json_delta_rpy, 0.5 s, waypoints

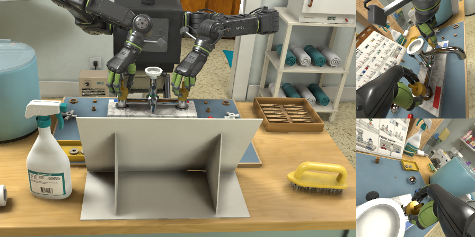R 493 -94 101, 1 0 -100, 69 -73 1, 33, tips 14 22 124, 24 69 125, 6 71 125, -10 43 56, -22 42 51. L 493 108 101, 0 -1 -100, -69 72 -1, 33, tips 16 -22 124, 24 -71 125, 6 -70 126, -10 -43 56, -22 -41 50. Base. Camera 1774 -72 744, -86 11 -50, 9 99 7

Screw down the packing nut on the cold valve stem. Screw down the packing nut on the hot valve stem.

{"right": {"rotation": {"roll": -0.1, "pitch": 0.3, "yaw": 49.8}, "grip": 0.43, "thumb": {"thumb_x": 0.1, "thumb_y": -3.4, "thumb_z": 0.0}, "index": {"index_x": 0.0, "index_y": 4.0, "index_z": 0.0}, "middle": {"middle_x": 0.1, "middle_y": 3.7, "middle_z": -0.1}, "ring": {"ring_x": 0.0, "ring_y": -1.0, "ring_z": 1.5}, "little": {"little_x": 0.8, "little_y": -1.1, "little_z": 1.5}}, "left": {"position": {"x": -0.4, "y": -0.9, "z": -0.1}, "rotation": {"roll": 0.3, "pitch": 0.5, "yaw": 49.4}, "grip": 0.41, "thumb": {"thumb_x": -1.1, "thumb_y": 3.3, "thumb_z": -0.1}, "index": {"index_x": -0.1, "index_y": -2.2, "index_z": -0.1}, "middle": {"middle_x": 0.0, "middle_y": -3.7, "middle_z": -0.2}, "ring": {"ring_x": -0.3, "ring_y": 0.6, "ring_z": 0.2}, "little": {"little_x": 0.6, "little_y": 0.4, "little_z": 0.3}}, "base": {"forward": -0.1, "left": 0.3, "turn_left": 0.0}}
